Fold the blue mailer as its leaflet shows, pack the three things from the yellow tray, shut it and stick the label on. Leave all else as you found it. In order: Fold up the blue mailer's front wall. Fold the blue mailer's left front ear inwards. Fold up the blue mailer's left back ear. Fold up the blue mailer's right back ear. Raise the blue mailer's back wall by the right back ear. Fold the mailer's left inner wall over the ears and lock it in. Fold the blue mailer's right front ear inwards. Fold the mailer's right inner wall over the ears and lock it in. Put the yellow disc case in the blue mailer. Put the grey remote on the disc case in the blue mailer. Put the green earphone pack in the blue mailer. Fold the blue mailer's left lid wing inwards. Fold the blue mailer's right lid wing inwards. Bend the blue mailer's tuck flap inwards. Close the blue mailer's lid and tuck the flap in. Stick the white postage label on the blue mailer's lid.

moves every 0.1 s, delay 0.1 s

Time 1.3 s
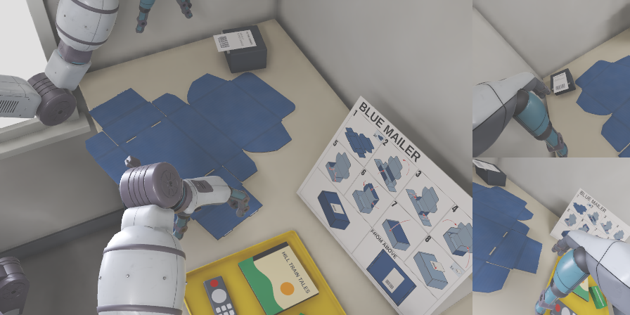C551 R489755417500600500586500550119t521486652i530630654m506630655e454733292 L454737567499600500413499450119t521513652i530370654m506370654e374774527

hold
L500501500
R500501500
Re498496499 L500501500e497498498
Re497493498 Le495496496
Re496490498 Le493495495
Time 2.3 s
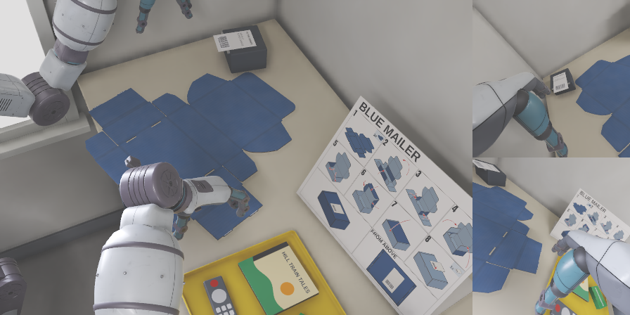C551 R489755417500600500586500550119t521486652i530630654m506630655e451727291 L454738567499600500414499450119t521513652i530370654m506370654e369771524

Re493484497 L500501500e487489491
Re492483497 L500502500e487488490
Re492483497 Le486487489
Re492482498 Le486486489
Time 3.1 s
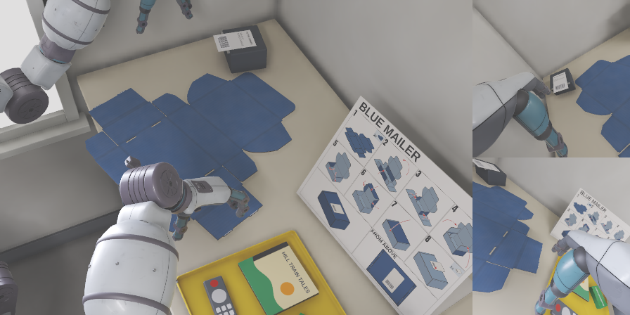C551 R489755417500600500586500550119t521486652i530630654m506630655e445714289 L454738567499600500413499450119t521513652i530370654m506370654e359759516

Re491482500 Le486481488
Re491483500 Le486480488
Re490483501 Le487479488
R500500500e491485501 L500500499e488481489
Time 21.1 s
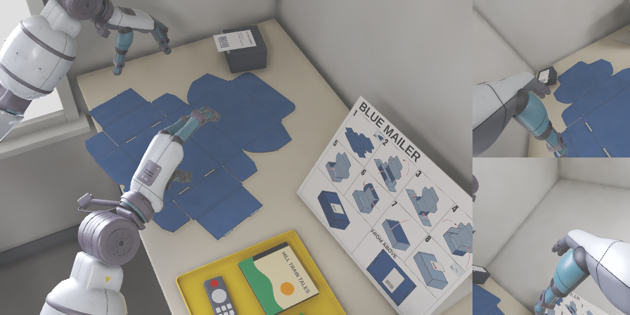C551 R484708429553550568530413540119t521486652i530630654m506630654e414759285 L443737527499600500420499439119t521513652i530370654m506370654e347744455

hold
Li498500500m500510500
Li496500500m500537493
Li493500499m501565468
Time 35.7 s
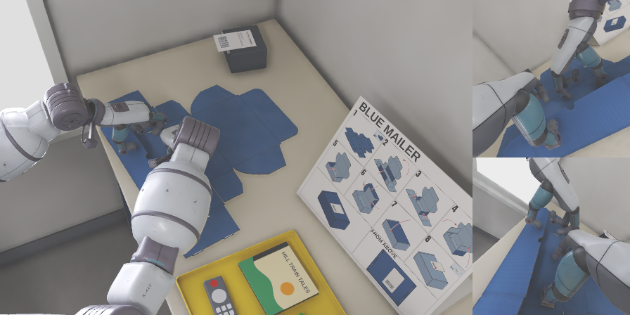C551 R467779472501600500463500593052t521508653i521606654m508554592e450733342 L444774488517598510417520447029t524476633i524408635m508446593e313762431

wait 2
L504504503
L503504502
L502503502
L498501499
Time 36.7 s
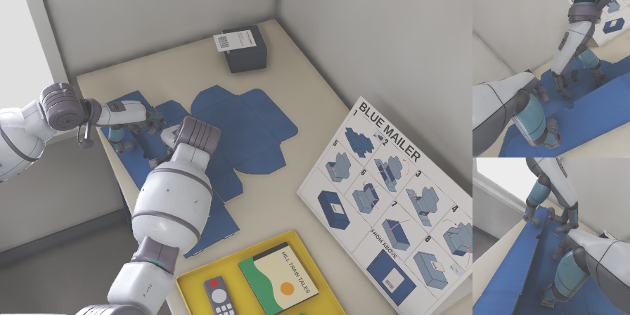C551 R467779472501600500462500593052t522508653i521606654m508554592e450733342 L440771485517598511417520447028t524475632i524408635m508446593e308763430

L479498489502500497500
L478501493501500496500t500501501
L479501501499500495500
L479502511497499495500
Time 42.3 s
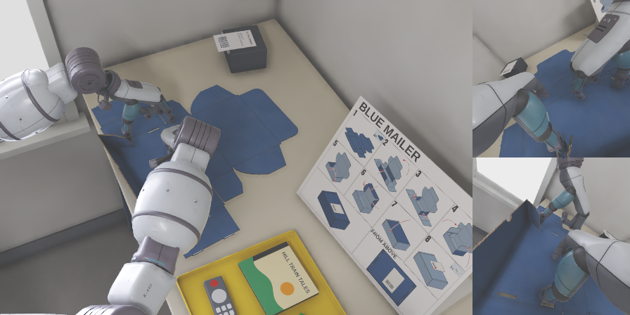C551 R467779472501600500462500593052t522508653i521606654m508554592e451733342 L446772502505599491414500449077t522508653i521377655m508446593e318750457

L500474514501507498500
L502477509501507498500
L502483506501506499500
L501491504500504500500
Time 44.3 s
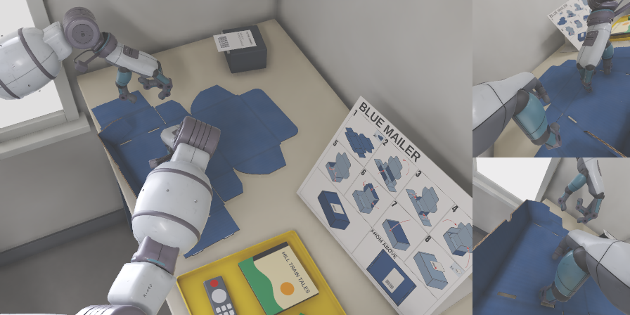C551 R467779472501600500462500593052t522508653i521606654m508554592e451733342 L444762517507600497400507502030t523477637i524406640m508446593e318736474

L502509512502515499500t501500496i501501495
L504509512501515499500m500500501
L506511512501516500500t501501497
L509511511500516500500
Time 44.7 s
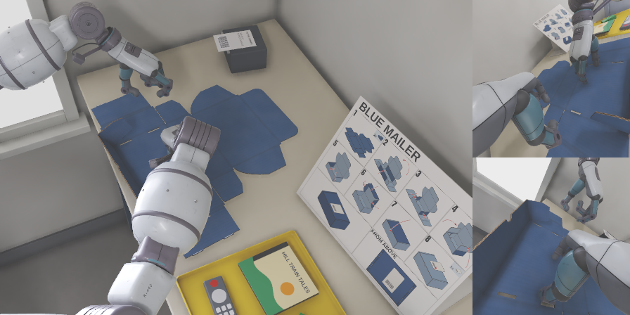C551 R467779472501600500462500593052t522508653i521606654m508554592e451733342 L445765522508600498403508524030t524476634i525407635m508446593e322732478

L511513510500516500500
L512513511500515500500t499500500
L511514511500515500500
L511513511500515500500
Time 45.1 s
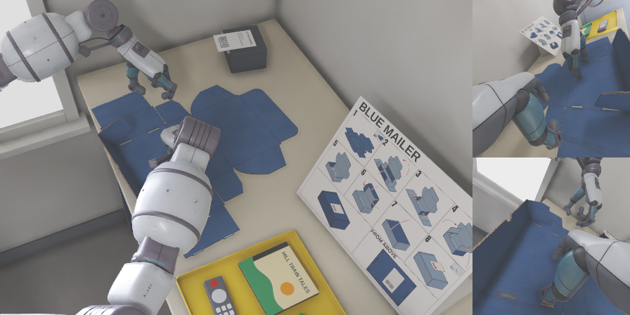C551 R467779472501600500462500593052t522508653i521606654m508554592e451733342 L449770525508600496411509545030t524476633i525407635m508446593e333726481

L511514510500515500500
L511515510500514500500
L511519508500511500500
L509522507500507501500
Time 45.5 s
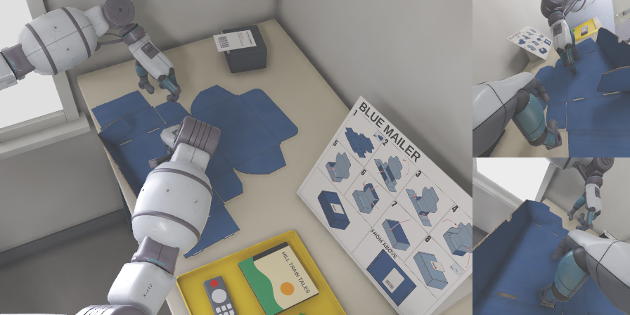C551 R467779472501600500462500593052t522508653i521606654m508554592e451733342 L452774528508600494421510560030t524476633i525407635m508446593e346719482

L508524506500504501500
L505520505
L504515503
hold
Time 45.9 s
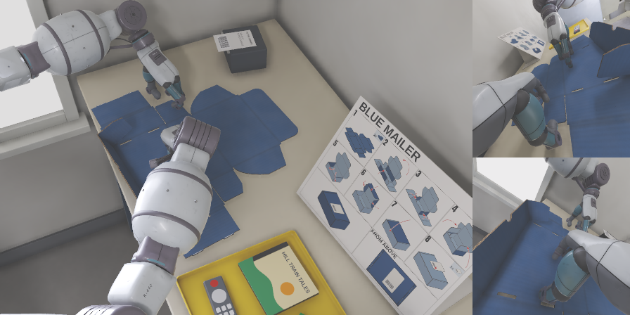C551 R467779472501600500462500593052t522508653i521606654m508554592e451733342 L455783530507600494424509564030t524476633i525407635m508446593e353716481

L502504502
L501503502
hold
hold
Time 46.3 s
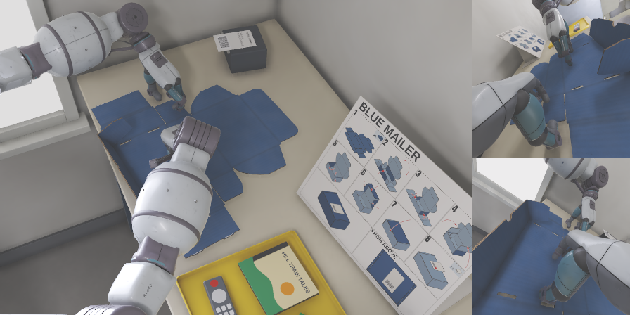C551 R467779472501600500462500593052t522508653i521606654m508554592e451733342 L455783530507600494424509564030t524476633i525407635m508446593e353716481

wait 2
L501504501
L502507501
L502508501
L502508501
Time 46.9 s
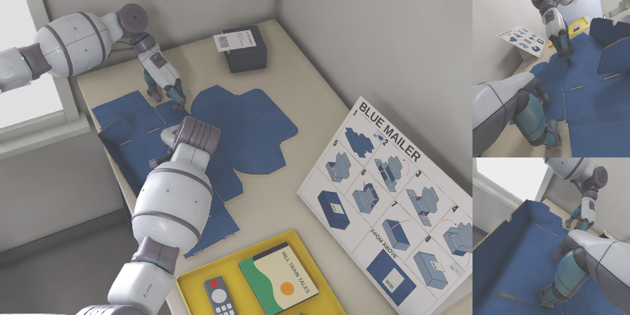C551 R467779472501600500462500593052t522508653i521606654m508554592e451733342 L455785530507600494424509564030t524476633i525407635m508446593e354716481

hold
L501505501
L502504500
L503504498
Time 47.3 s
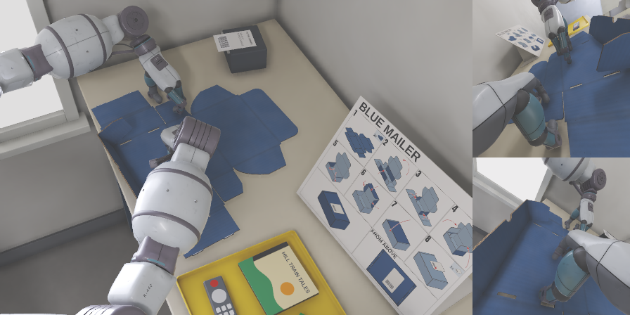C551 R467779472501600500462500593052t522508653i521606654m508554592e451733342 L455786530507600494424509564030t524476633i525407635m508446593e354716481

L504504497
L504504497
L504504497
L505504496t501499500
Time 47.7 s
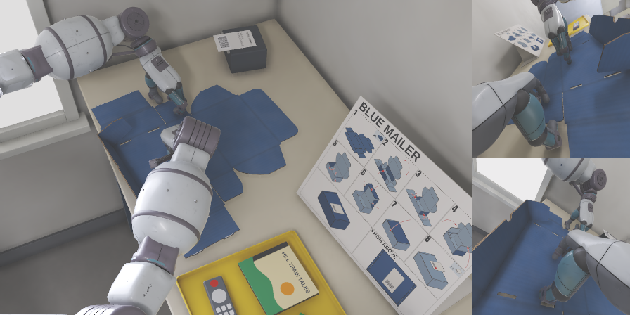C551 R467779472501600500462500593052t522508653i521606654m508554592e451733342 L455786529507600494424509564031t523477633i525407635m508446593e354716480

L501502502
hold
L502503502t502498499
hold
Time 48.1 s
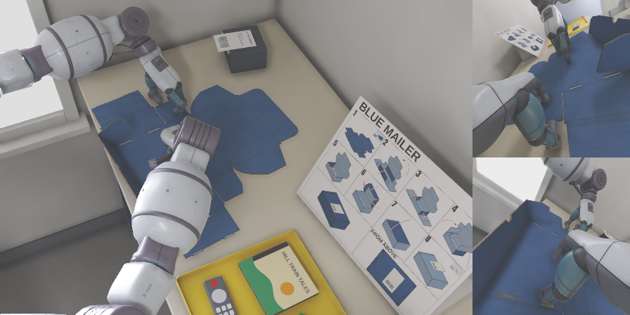C551 R467779472501600500462500593052t522508653i521606654m508554592e451733342 L455786529507600494424509564030t524477633i525407635m508446593e354716480

hold
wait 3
L503502500499500499500
L503501500
L503499499
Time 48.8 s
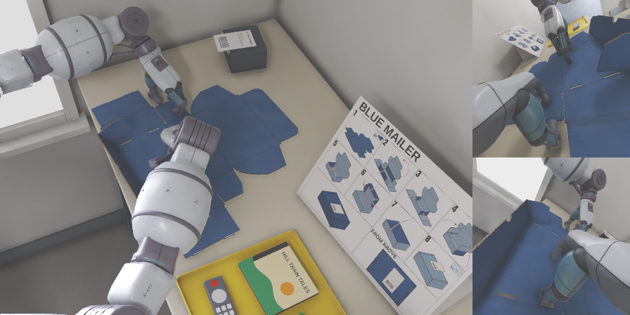C551 R467779472501600500462500593052t522508653i521606654m508554592e451733342 L455785529508599494424510564030t525476633i525407635m508446593e354716480

L503497498
L503494498499501500500
L504490497499503500500
L505487495500504500500
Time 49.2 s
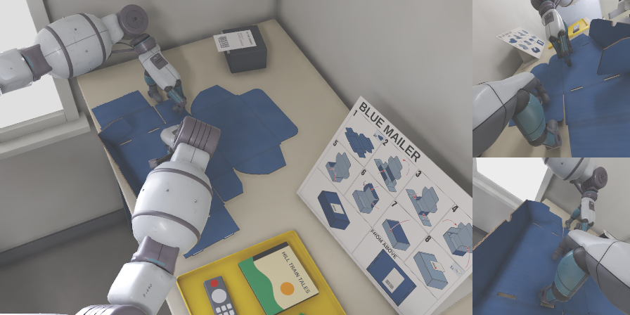C551 R467779472501600500462500593052t522508653i521606654m508554592e451733342 L455781529508599493426511566030t524477634i525407635m508446593e353716481

L506484492500504500500
L508483489499505500500
L510482485498506499500t501497498
L512483482497506498500
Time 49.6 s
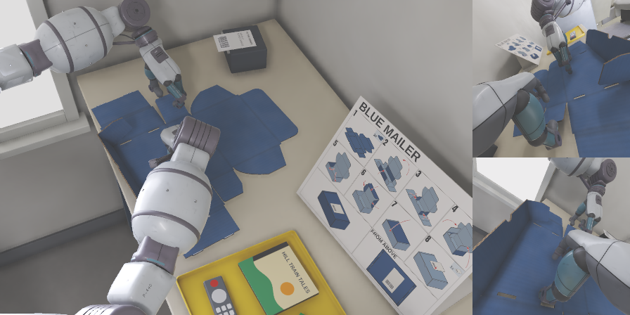C551 R467779472501600500462500593052t522508653i521606654m508554592e450733342 L458773524509599492431512572029t524476633i525407635m508446593e354715481

L513487479496507497500
L515491478495507496500t501499500
L515496477494506496500
L516502478494506496500t501501502
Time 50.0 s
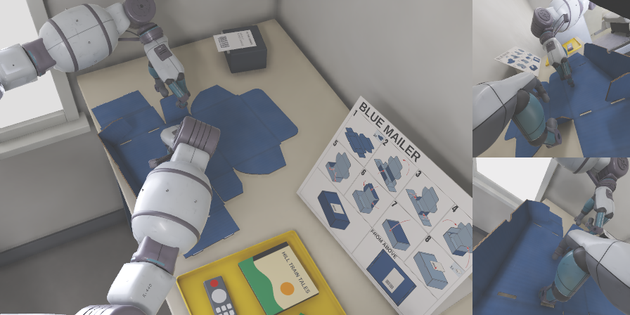C551 R467779472501600500463500593052t522508653i521606654m508554592e450733342 L463767515513598485438520576027t524473631i525407635m508446593e356715480

L516508481495505497500t500502502
L516514483t500503503
L516519486t499505504
L517516487t499503502
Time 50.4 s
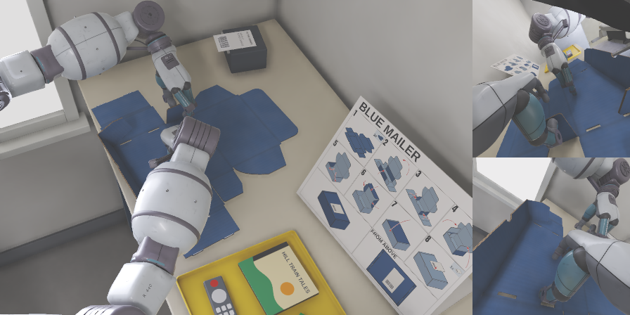C551 R467779472501600500462500593052t522508653i521606654m508554592e451733342 L468772508514597481441523578029t525476634i525407635m508446593e361716476

L516516486499500499500
L514519486
L511519488
L509516490
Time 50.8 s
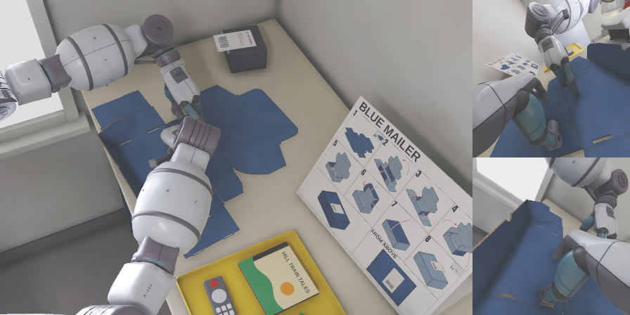C551 R467779472501600500462500593052t522508653i521606654m508554592e451733342 L473778502515597481442524578031t524478634i525407635m508446593e365717472

L506513494t500499499
L504510497
L502504501
L499498504
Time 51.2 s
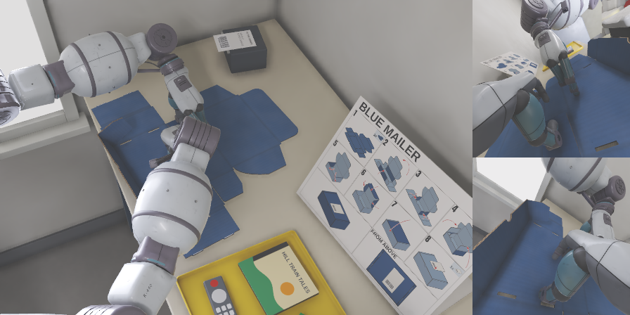C551 R467779472501600500462500593052t522508653i521606654m508554592e451733342 L474780501515597481442524578030t524477633i525407635m508446593e366718471

L496492509t500499500
L493489513
L491488518
L488488521t501500500
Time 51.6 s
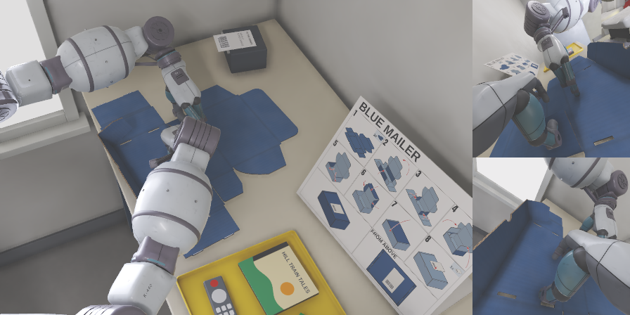C551 R467779472501600500462500593052t522508653i521606654m508554592e451733342 L471775505515597481442524578029t524476633i525407635m508446593e364717474

L488487522
L488485520
L490483516500500501500t499500500
L492482511t499500500
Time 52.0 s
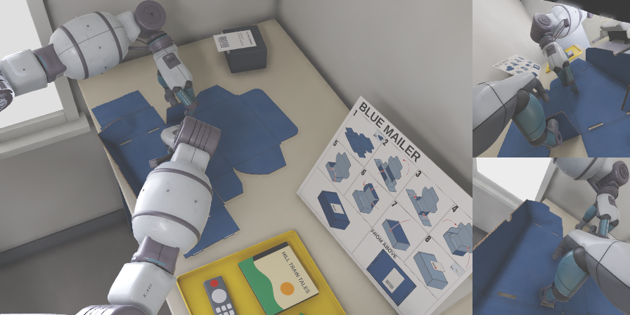C551 R467779472501600500462500593052t522508653i521606654m508554592e451733342 L466767513515597481442524578029t524476633i525407635m508446593e361714478

L495484506
L497487503e491499506
L499494501e494499504
hold
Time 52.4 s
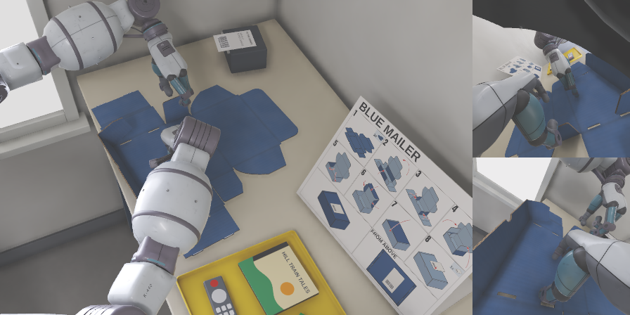C551 R467779472501600500462500593052t522508653i521606654m508554592e451733342 L464761513515597481442524578029t524476633i525407635m508446593e358714480

hold
hold
hold
R501510498 L500502499500497501500t500502503i499498503
R503503498 L497502496500494502500t496505509i498496508
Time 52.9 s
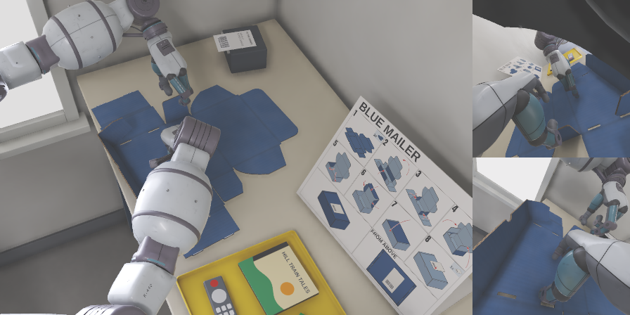C551 R467779472501600500462500593052t522508653i521606654m508554592e451733341 L464761513514597481440524577030t524476634i524407636m508446593e357714480

R508497496499501500500 L493501491501490503500t496508514i498494513
R513492493500502500500 L490498487502488503500t498508515i498494515
R510491494i500501500m500500501 L492499488t503509511i499489511
L495502494500497501500t503507506
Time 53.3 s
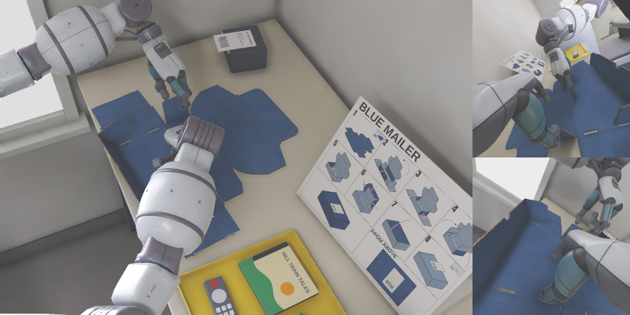C551 R471776470500600500464500593053t522508653i521608654m508554592e453732340 L461761509513598486430519569045t521487651i521397653m508446593e347723479

hold
hold
Lt500502500
L500502499500500500500t498502500
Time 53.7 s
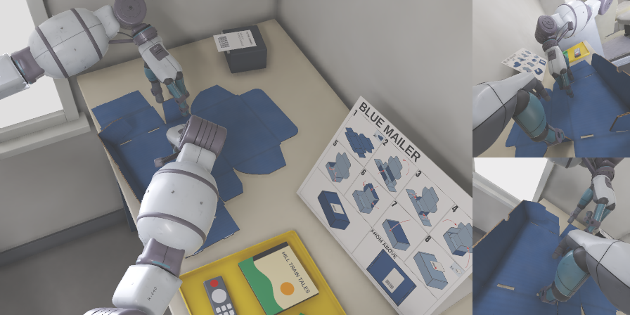C551 R471776470500600500464500593053t521508653i521608654m508554592e452732340 L461761509513598485429519568052t523491653i522391654m508446593e347723478

hold
R498504498
hold
hold
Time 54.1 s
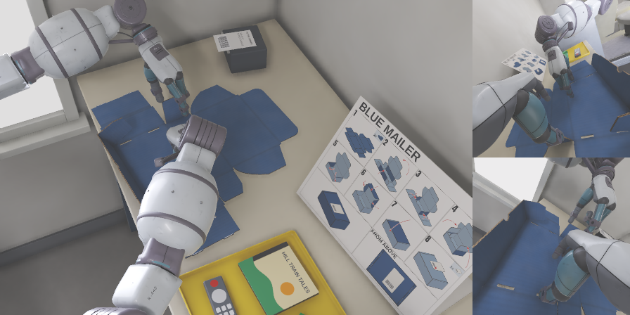C551 R471777470500600500464500593053t521508653i521608654m508554592e452732339 L461761509513598486429519568054t522493653i522391654m508446593e346723478

hold
hold
hold
R515498492502502501500t500503500i500496500 L493502491501492502500
R531493484503504501500t500505498i500493495 L487500482502484505500
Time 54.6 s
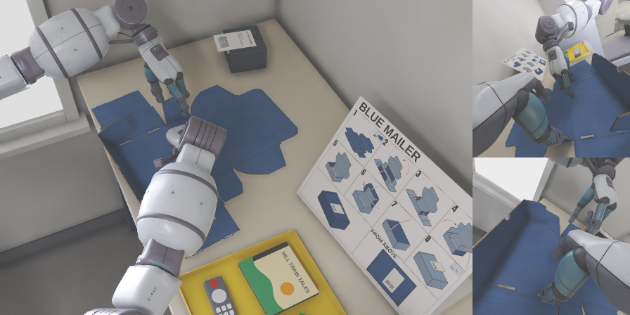C551 R471777470500600500464500593053t521508653i521608654m508554592e453732338 L461761509513598486429519568054t522493653i522391654m508446593e344725478

R546493476504506502500t501509492i501490490 L482499476503480506500
R548495476505506502500t502511484i502490485 L483496476503480505500
R547502477504506502500t502510486i501495493 L483499476503481505500
R538507483503505501500t500507499i501494498m500500499 L484501477503481505500
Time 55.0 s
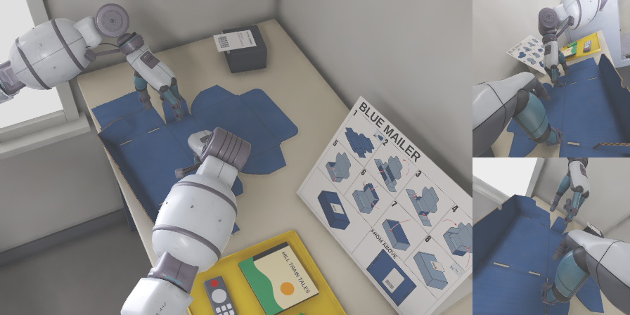C551 R491774460498600507472493596033t524521640i523595641m508554592e456731331 L453760499507600494410509544054t521493653i522391654m508446593e328734474

R529511489502503500500t500502497i501498494m500500501 L486502479503482505500
R520515494501502500500t501500495 L486505480502483505500
R512517498t501499493m500500501 L488514482501487504500
R507516500 L490524485501491503500
